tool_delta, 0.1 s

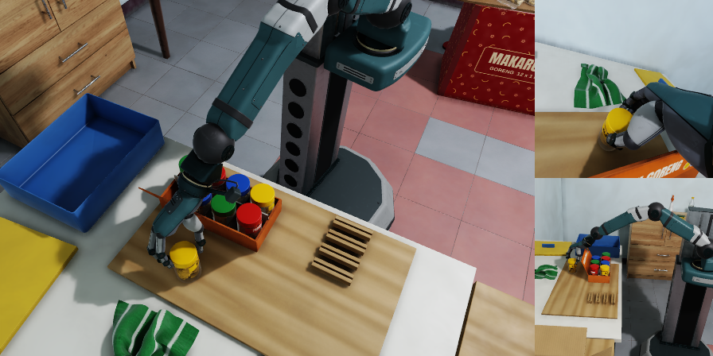R -164 762 400, 12 95 -30, -88 -3 -47, 47, tips 16 15 124, 22 77 125, 4 77 125. Base. Camera 1632, 0 79 61, 100 0 0

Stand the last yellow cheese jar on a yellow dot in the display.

R505501486500500500485t501520496i499487498m500491498
